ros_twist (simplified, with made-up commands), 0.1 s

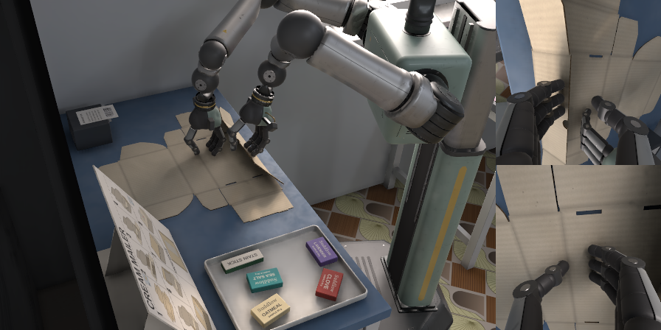R 588 -86 822, 5 2 -100, -93 -36 -5, 28, tips 0 -23 145, 23 23 147, 0 23 147, -23 23 147. L 477 -20 874, 33 13 -93, 87 33 36, 40, tips 0 29 145, 23 -29 147, 0 -29 147, -23 -27 148. Base. Camera 561 1248 1820, -6 -78 -62, -100 7 1

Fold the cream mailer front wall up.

right_twist: {linear: {x: -0.003, y: -0.001, z: 0.002}, angular: {x: 0.00, y: 0.00, z: 0.00}}
right_gripper: {position: 0.033}
right_thumb: {thumb_x: 0.000, thumb_y: 0.000, thumb_z: 0.000}
right_index: {index_x: 0.000, index_y: 0.000, index_z: 0.000}
right_middle: {middle_x: 0.000, middle_y: 0.000, middle_z: 0.000}
right_ring: {ring_x: 0.000, ring_y: 0.000, ring_z: 0.000}
left_twist: {linear: {x: 0.028, y: 0.014, z: -0.025}, angular: {x: 0.00, y: 0.00, z: 0.00}}
left_gripper: {position: 0.040}
left_thumb: {thumb_x: 0.000, thumb_y: 0.000, thumb_z: 0.000}
left_index: {index_x: 0.000, index_y: 0.000, index_z: 0.000}
left_middle: {middle_x: 0.000, middle_y: 0.010, middle_z: -0.005}
left_ring: {ring_x: 0.000, ring_y: 0.000, ring_z: 0.000}
cmd_vel: {linear: {x: 0.000, y: 0.000}, angular: {z: 0.00}}
